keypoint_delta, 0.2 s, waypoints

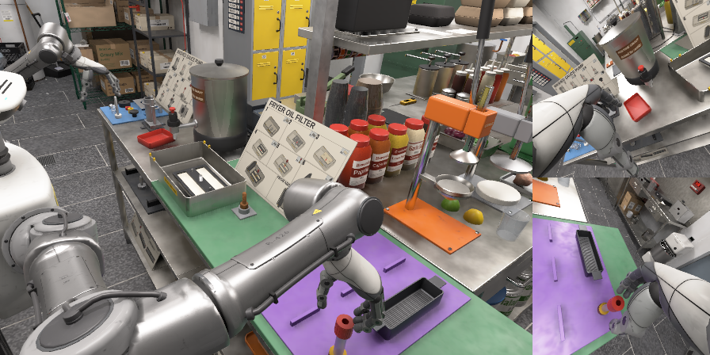R 158 528 443, -17 98 5, 95 18 -26, 50, tips 13 18 134, 25 84 136, 6 84 135, -12 84 132. L -581 443 1285, 0 100 0, -72 0 -69, 104, tips 9 10 133, 25 -112 135, 7 -113 135, -11 -113 131. Base. Camera 676, 2 51 86, 100 -4 0

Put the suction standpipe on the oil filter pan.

R507501486497500501505500498t500499500i500500500m500501500r500500500 L500501501 B500501500
